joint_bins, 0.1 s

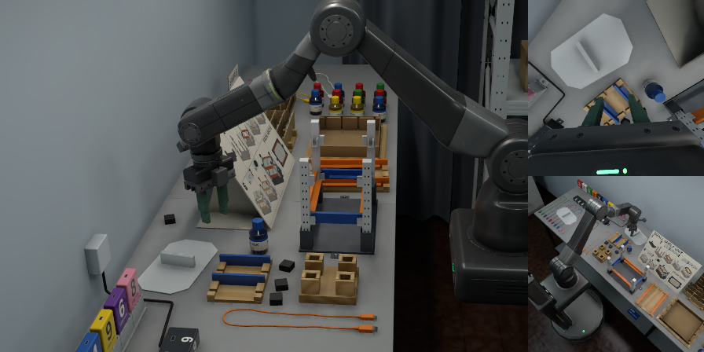R joints -1 59 58 3 66 35, 689 -41 135, -6 4 -100, -56 -83 0, 44. Torso joints 526. Base. Camera 283 1454 936, 17 -89 -42, -98 -17 -5

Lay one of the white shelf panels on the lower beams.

127 138 109 127 135 114 102 128 128 128 128
